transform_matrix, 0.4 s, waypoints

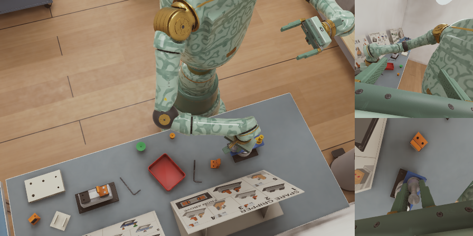R 423 -242 972, 0 0 -100, -98 -20 0, 23. L 326 65 1300, -37 -93 -7, -93 36 9, 110. Base. Camera 530 -770 2288, -25 31 -92, 69 72 5
right matrix: 0.199 -0.980 0.002 0.423 -0.980 -0.199 0.002 -0.242 -0.001 -0.002 -1.000 0.972; gripper: 0.023
left matrix: 0.057 -0.928 -0.367 0.326 -0.097 0.361 -0.927 0.065 0.994 0.088 -0.069 1.300; gripper: 0.110
base: 0.000 0.000 0.000

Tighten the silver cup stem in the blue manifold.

right matrix: -0.583 -0.812 -0.005 0.422 -0.812 0.583 0.004 -0.242 0.000 0.006 -1.000 0.971; gripper: 0.013
left matrix: 0.056 -0.928 -0.367 0.326 -0.097 0.361 -0.927 0.065 0.994 0.088 -0.069 1.299
